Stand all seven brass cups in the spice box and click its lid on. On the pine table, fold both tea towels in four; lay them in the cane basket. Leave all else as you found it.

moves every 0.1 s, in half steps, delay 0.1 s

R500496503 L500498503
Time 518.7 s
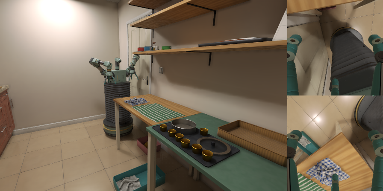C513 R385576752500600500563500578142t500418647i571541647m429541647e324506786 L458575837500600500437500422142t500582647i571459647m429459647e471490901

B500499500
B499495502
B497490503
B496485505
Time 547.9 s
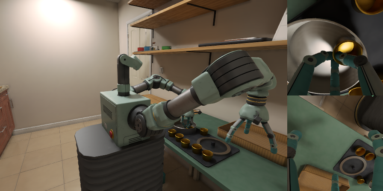C513 R601576386500600500450500587142t500418647i571541647m429541647e547507341 L580623515500600500551500414002t500510647i508495646m493495646e519540541

Lt500503500i504499500m496499500
Li503499500
hold
Lt500502500i500501500
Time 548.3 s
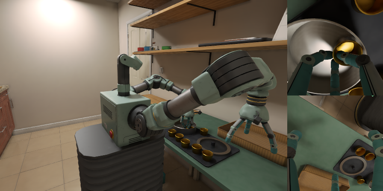C513 R601576386500600500450500587142t500418647i571541647m429541647e547507341 L581624515500600501551501414009t500513647i511493646m489494646e519540541

Li501500500
Li501500501
Li501499501m499499501
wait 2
L497488501t500503500i503498500m497498500
L497476501e499484493
L497458501
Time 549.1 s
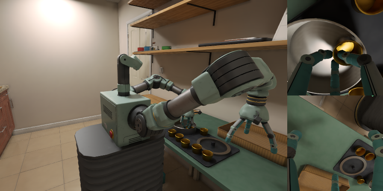C513 R601576386500600500450500587142t500418647i571541647m429541647e547507341 L581623515500600501551501414015t500516647i513492647m487492647e519539541

L494448498
L479448493m499500500
L460456488
L438472483
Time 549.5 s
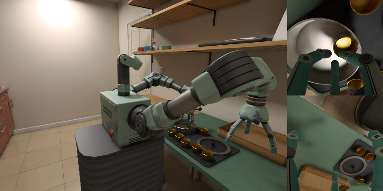C513 R601576386500600500450500587142t500418647i571541647m429541647e547506341 L579615514500600501551501414018t500517647i515491647m485491647e516532541

L423486477
L413496475
L411500474
L410500471
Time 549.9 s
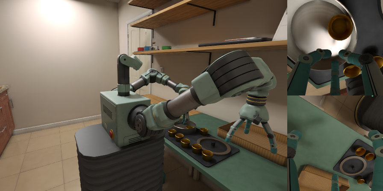C513 R601576386500600500450500587142t500418647i571541647m429541647e547507341 L566613510500600501551501414019t500517647i515491647m485491647e510527546

L410502471498502499500
L412502472
L417506474
L437518480
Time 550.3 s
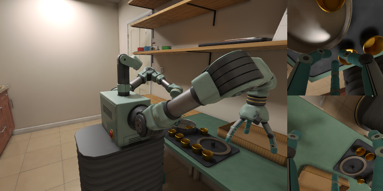C513 R601576386500600500450500587142t500418647i571541647m429541647e547507341 L551613505501600500550500414019t500517647i515491647m485491647e504525550

L457532489499500502500
L478542495
L490544498
L496538500
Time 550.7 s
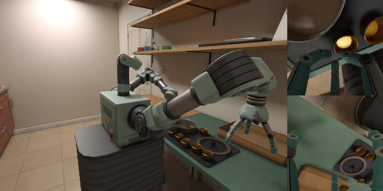C513 R601576386500600500450500587142t500418647i571541647m429541647e547507341 L545619503500600500550500414019t500517647i515491647m485491647e505528552

L497528501
L497516501
hold
hold
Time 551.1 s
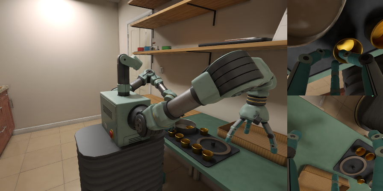C513 R601576386500600500450500587142t500418647i571541647m429541647e547507341 L544624503500600500550500414019t500517647i515491647m485491647e506531552

hold
Lt500495500i496502500m504502500
hold
Lt500495500i496503500m504502500
Lt500495500i495503500m505503500
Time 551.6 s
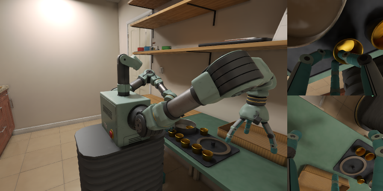C513 R601576386500600500450500587142t500418647i571541647m429541647e547507341 L544624503500600500550500414012t500513647i512493647m488493647e506531552

Lt500495500i495503500
Lt500494500i495503500m505503500
Lt500500499i499500499m505503499
Lt500496497i495503497m504503497
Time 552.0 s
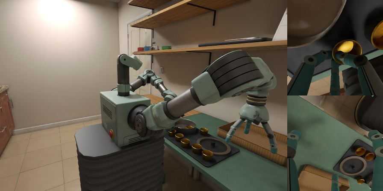C513 R601576386500600500450500587142t500418647i571541647m429541647e547507341 L545624503500600500550500414004t500509648i509494648m491495647e506531552

Lt500492495i490506494m508506494
Lt500487493i487509491m511508491
Lm511508492
Li489509492
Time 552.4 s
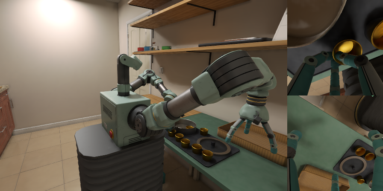C513 R601576386500600500450500587142t500418647i571541647m429541647e547507341 L544624503500600500550500414000t500509646i506495646m494496646e506531552

Lt500489495
hold
hold
L497490501
L497482501
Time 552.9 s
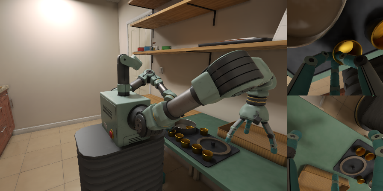C513 R601576386500600500450500587142t500418647i571541647m429541647e547507341 L544624503500600500550500414000t500509647i506495646m494496646e506531552

L498470499e493478495
L498460499t500488494i490509493m510508493
L498448499
L497440501
